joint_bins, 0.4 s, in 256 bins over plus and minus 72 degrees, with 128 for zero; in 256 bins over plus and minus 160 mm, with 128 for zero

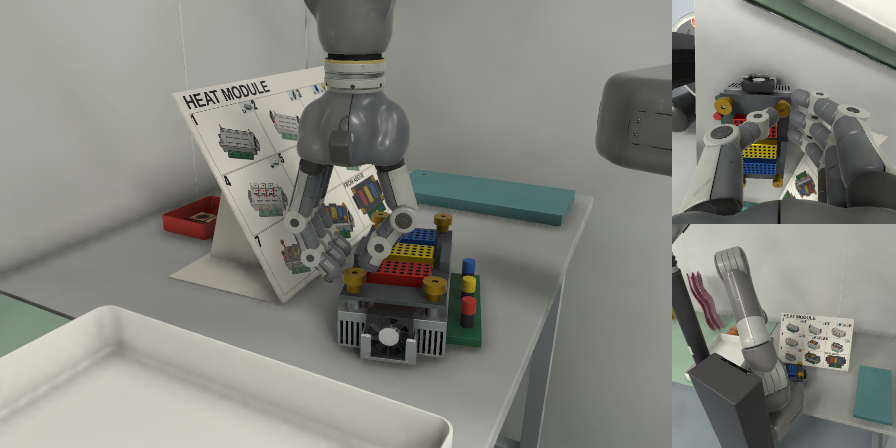R joints -64 29 -19 129 14 29 -14, 338 299 114, 0 0 -100, 82 58 0, 14, tips 0 -19 176, 30 18 178, 0 18 178, -30 17 178. Torso joints 846. Base. Camera -67 699 361, 69 -64 -35, -68 -73 0

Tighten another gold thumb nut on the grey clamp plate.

148 126 150 128 103 126 66 24 128 128 128 128 128 128 128 128 128 128 128 128 128 128 128 128
